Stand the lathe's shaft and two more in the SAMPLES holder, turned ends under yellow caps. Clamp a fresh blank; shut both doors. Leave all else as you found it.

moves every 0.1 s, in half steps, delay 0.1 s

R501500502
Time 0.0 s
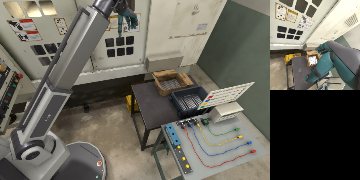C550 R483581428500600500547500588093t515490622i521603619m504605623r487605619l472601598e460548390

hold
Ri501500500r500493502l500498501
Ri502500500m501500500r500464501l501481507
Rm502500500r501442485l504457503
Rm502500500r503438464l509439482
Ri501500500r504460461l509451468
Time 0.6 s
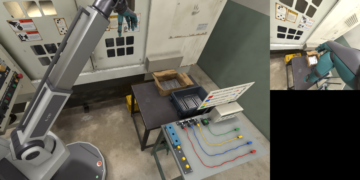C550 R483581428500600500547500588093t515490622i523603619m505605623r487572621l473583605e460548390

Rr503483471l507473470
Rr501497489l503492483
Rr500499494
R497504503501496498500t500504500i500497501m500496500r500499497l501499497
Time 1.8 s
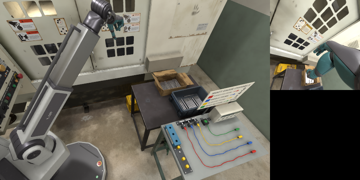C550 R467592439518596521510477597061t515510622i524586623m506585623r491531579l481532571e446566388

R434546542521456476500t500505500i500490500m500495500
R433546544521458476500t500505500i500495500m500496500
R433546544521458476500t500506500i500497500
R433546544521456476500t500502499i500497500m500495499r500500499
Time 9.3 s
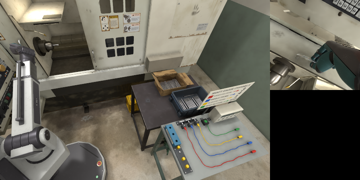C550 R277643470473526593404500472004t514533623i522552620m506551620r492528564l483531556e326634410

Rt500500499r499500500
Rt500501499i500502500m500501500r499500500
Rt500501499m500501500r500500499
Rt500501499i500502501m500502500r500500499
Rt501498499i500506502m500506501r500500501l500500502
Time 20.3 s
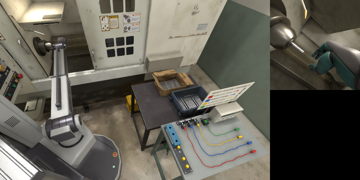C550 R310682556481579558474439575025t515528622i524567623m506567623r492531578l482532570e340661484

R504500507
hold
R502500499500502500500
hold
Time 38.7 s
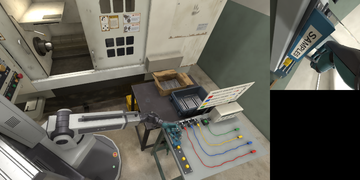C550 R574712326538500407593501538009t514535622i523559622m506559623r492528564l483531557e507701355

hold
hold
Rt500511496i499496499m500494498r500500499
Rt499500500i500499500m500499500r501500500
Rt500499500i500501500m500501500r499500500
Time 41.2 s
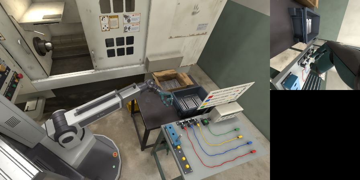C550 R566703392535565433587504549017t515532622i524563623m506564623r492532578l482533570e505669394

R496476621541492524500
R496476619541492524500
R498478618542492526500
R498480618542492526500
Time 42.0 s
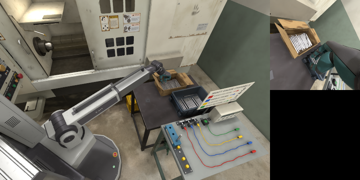C550 R563694445508599486579503561017t515532622i524563623m506564623r492532578l482533570e519648416

R501492558522496513500
R502496531514498507500
R503500512
hold
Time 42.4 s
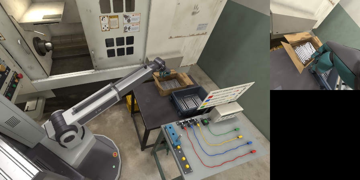C550 R562693457500600499577500563017t515532622i524563623m506564623r492532578l482533570e524647421

hold
hold
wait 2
R501500498
hold
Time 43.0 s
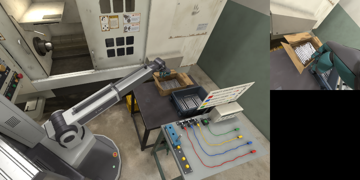C550 R562693457500600500578500563017t515532622i524563623m506564623r492532578l482533570e524647421

hold
hold
B503500498
B511499491
B522497482
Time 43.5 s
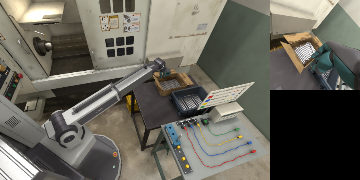C550 R563693456500600500578500563017t515532622i524563623m506564623r492532578l482533570e525647421

B534495473
B544494465
B551493458
B557492454
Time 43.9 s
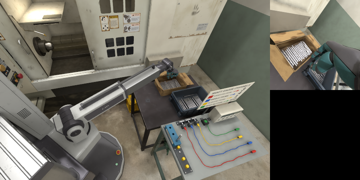C550 R582693454500600500582500557017t515532622i524563623m506564623r492532578l482533570e541647422

B561491451
B561491449
B561491450
B557491454
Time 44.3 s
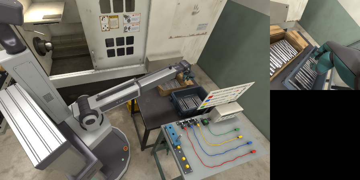C550 R616693446500600500590500544017t515532622i524563623m506564623r492532578l482533570e571647419

B552492458
B543494464
B534496472
B523497482
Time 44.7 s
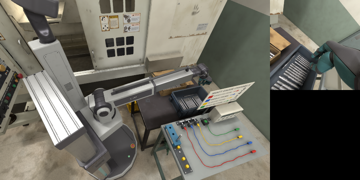C550 R646693435500600500595500532017t515532622i524563623m506564623r492532578l482533570e597647414

B511499492
hold
hold
hold
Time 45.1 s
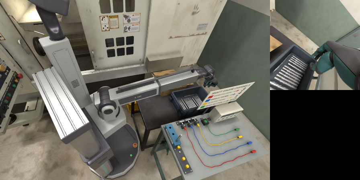C550 R653693431500600500596500529017t515532622i524563623m506564623r492532578l482533570e604647412

hold
R500502500
R500510500e499510498
R500524500e501526502
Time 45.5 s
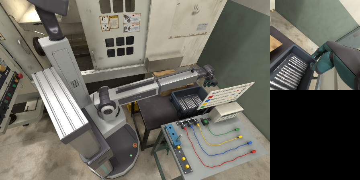C550 R653693431500600500596500529017t515532622i524563623m506564623r492532578l482533570e604647412

R501538502e500538500
R501548502e501548502
R502554499e500552500
R502550499e500550500
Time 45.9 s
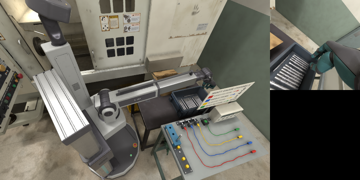C550 R652701431500600500596500529017t515532622i524563623m506564623r492532578l482533570e604655412

R500546500e500546500
R500536500e499536498
R500536500e500538500
R500540500e501542502
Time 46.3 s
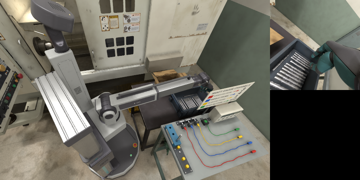C550 R652711431500600500596500529017t515532622i524563623m506564623r492532578l482533570e604665412

R501544502e500544500
R501546502e501546502
R500542500e500542500
R500530500e500532500
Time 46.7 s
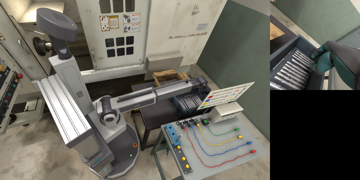C550 R652721431500600500596500529017t515532622i524563623m506564623r492532578l482533570e603674412

R502516499e501518502
hold
R500500500
hold
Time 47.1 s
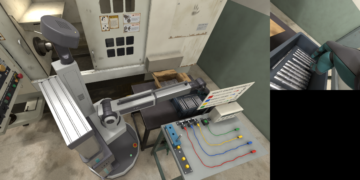C550 R653725431500600500596500529017t515532622i524563623m506564623r492532578l482533570e604679412

hold
hold
R504508501499500504500
R506514500497500511500
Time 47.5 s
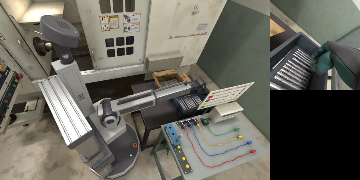C550 R652725431500600500596500529017t515532622i524563623m506564623r492532578l482533570e604679412

R512524499494500518500
R516536498494502524500
R518550497493502529500
R518562497492500527500
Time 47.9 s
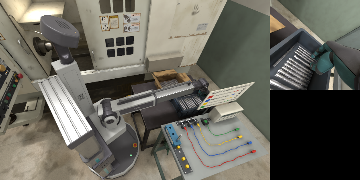C550 R654730431487599497595513528017t515532622i524563623m506564623r492532578l482533570e612681414

R512572499494500516500
R504572499498500507500
R500558500
R500538500
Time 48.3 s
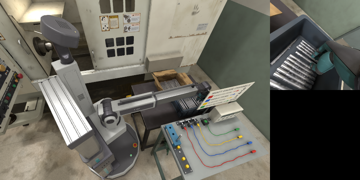C550 R656745430474596493592527527017t515532622i524563623m506564623r492532578l482533570e621691415

R500518500
hold
hold
R500510500
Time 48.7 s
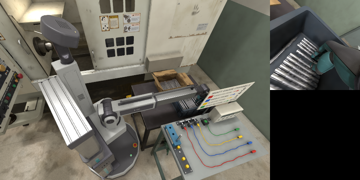C550 R656750430474596493592527527017t515532622i524563623m506564623r492532578l482533570e621696415

R500522500
R500524500500502500500
R502518501
R505512503
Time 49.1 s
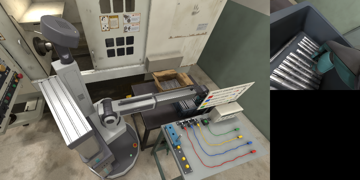C550 R656753430474596493592527527016t515532622i524563623m506563623r492532578l482533570e621699415

R509508502i500502500
R509508504m501504501
R509508504i500506501m501506502
R509506504i500507501m501508502
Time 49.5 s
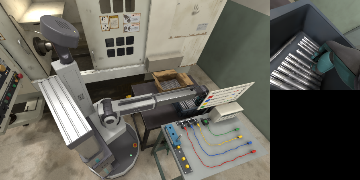C550 R657754431474596493593527527012t515532622i523559622m506559621r492532578l482533570e622700416

R507506502499500498500i501508501m500508503
R500510500504500484500i501507501m500508503
R495514497508500473500i501506501m500507503
R495512497505500480500
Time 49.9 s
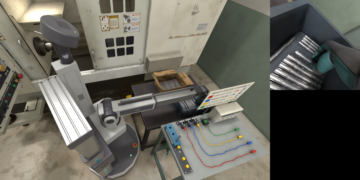C550 R658755431479598494594522527016t515532622i523564623m506562622r492532578l482533570e620701415

R502508499t501500500i501503500m500507502
R507506502
R509502504502500499500i500502500
R509494502t500500501i500502501
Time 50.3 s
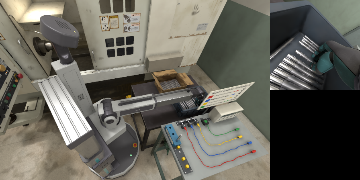C550 R658756431488599496595513527017t515532622i524565623m506563623r492532578l482533570e615703414

R504490501
Rm501507502
R500502500
R500512500501500496500
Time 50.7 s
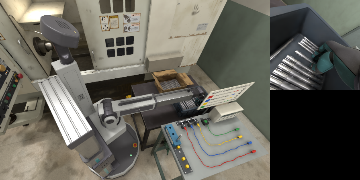C550 R659754431488599497595512528019t515531622i524565623m506565623r492532578l482533570e615702414

R501522502502500493500i501501500
R502526501502500493500t500500499i501501500
R502526501500500494500m500507502
hold
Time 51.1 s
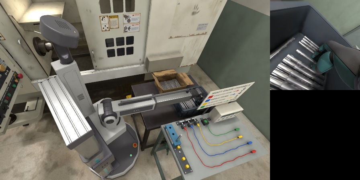C550 R659756431493600498596507528015t515532622i524563623m506560622r492532578l482533570e613705413

Rm500510503
Rm500511504
Rm500512504
Rt500500501i500504501
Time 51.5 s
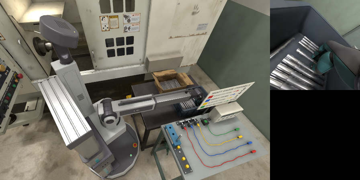C550 R659757431496600499596505527015t515532621i524562623m506560621r492532578l482533570e612706413

Rm501513504
Ri500505501m501514504
Rm501515504
hold
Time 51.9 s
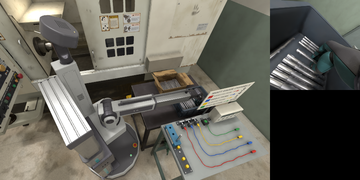C550 R659757431495600499596505528014t515532622i523562623m506560622r492532578l482533570e612706413

Rt501499500m501516504
hold
Rt501498500i501506501m501517505
hold
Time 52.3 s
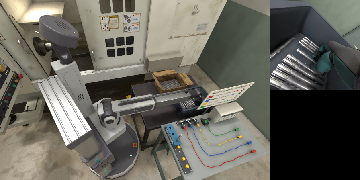C550 R658757431495600499596505528014t515532622i523563623m506561622r492532578l482533570e612706413

Rm501518505
R504520501m501519505
hold
Rt500498501m501520505
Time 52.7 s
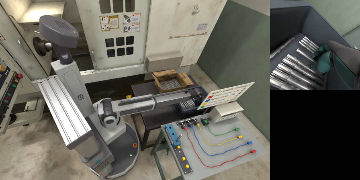C550 R659757431495600498596505528015t515532622i524562623m506561622r492532578l482533570e612706413

Ri501507501
Rm501521505
Rm501522505
hold
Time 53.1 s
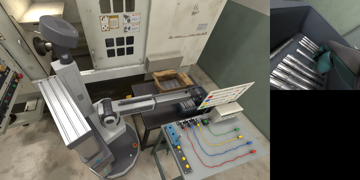C550 R658757431495600498596505527015t515532622i524563623m506561622r492532578l482533570e612706413

Rm501523505
Ri501508501
R504518501m501524505
R502512499t500497500m501525505
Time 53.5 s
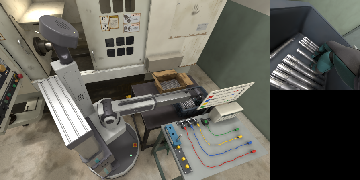C550 R658757431495600498596505527015t515532622i524563623m506561622r492532578l482533570e612706413

R502508499
R500508500m501524505
R500510500
R500512500t499498501
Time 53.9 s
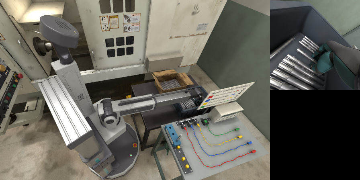C550 R658756431495600498596506527019t515531622i524566623m506564623r492532578l482533570e611705413

R502516499t499500500i501503500
R504520499t500502500i501501500
R504522501m501520504
R504524501i501500500
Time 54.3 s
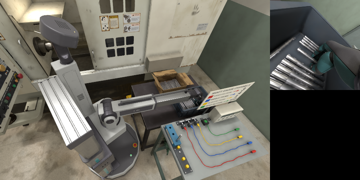C550 R657756431495600498596505527021t515530622i524567623m506565623r492532578l482533570e611705413

R504524501i500499500
Rm501520505
hold
Ri499499500
Rm502521505
R502518499
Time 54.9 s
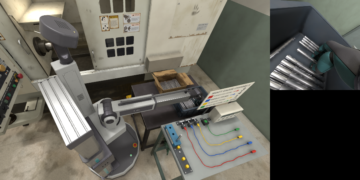C550 R658756431496600498596504527018t515531622i524565623m506564622r492532578l482533570e611706413

R502504499
R502496499i500499500
R502498499
R500502500m501517503
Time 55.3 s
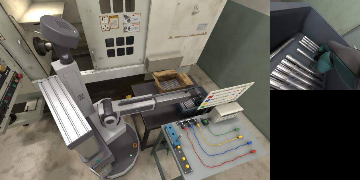C550 R657756430495600498596506527020t515532622i524564623m507568625r492532578l482533570e611704413

Rm500514502
R501508502m500511502
R502514501m500509501
R502522501m500507501
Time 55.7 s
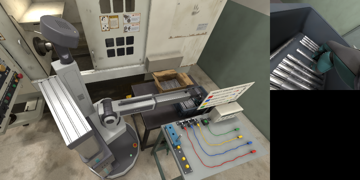C550 R657755430495600498596506527021t515532622i524564623m507571626r492532578l482533570e610704413

R502526501m500506501
R502528501m500505501
Rm500505501
R500526500m500505502
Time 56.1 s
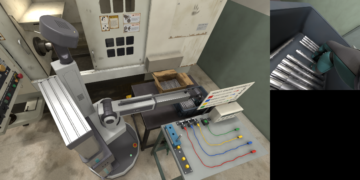C550 R658756431496600498596504528020t515531622i524564623m506568624r492532578l482533570e610705413

Rm500505502
Rm500505503
Rm500504503
Rm500503503
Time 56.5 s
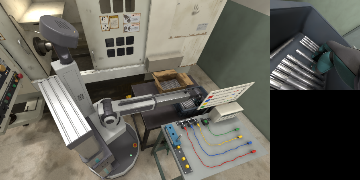C550 R658756431497600498596504528020t515531622i524564623m506567623r492532578l482533570e610706413

hold
Ri500497500m500502502
Ri500494499m500496500
Ri500494499m500494500
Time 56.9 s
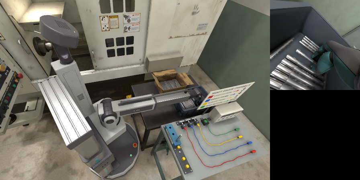C550 R658756431497600498596504528019t515531622i524562623m506566623r492532578l482533570e610706413

Ri500495499
Ri500495499
Ri500498500m500496501
Ri499500500m500497501
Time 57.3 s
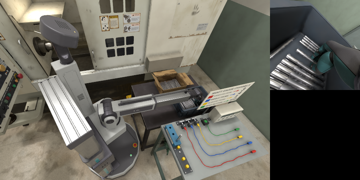C550 R658757431496600498596505528012t515531622i524557622m506559622r492532578l482533570e611706413

R498522499501500504500
Rt500503499i499498499m500502500
Rt501513496i499493498m500497499r500499497l501499498
Rt502522492i498488496m500493497r500499496l501499496
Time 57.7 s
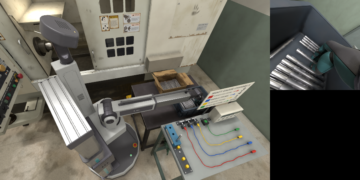C550 R658757431495600498596505528011t515532622i523557622m506558621r492532578l482533570e611706413

R498520499t503525489i498486495m499490496r500499496l502499496
Rr500499496l502500496
Rt503524490r500499496l502500496
Rr500499496l501499496
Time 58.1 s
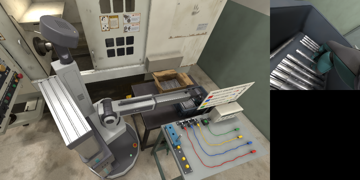C550 R658757431495600498596506528008t515533621i524556621m505556621r492530574l483531565e611706413

R500510500r500499496l501499496
R500498500r500499496l500499496
R500482500
R500468500500502500500r500499496l500500497
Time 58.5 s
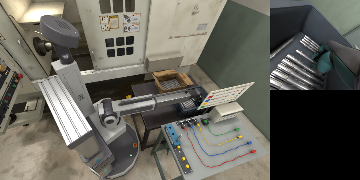C550 R657756431494600498596506528008t515533621i524556621m505557621r492529569l483530560e611705413

R500472500500510500500
R499488502500520500500r500500496
R501496504500526500500
R501498504500528500500
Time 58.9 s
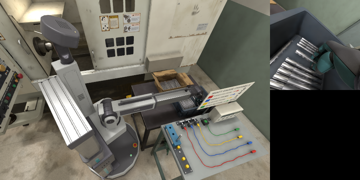C550 R657752431494600499598506518008t514533621i525556621m505557621r492529566l483530557e610701414

R501498504500530500500m500490495r500500497
R501498504500530500500
R501500504498528501500
R499500504498528501500
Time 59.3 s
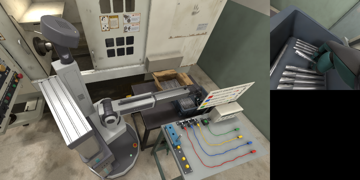C550 R658752431494600501600506495008t514533621i525555621m506557621r492529564l483530557e609701419

R499500504500528500500
R501500504500526500500
R502506501498520501500
R501512502498510501500
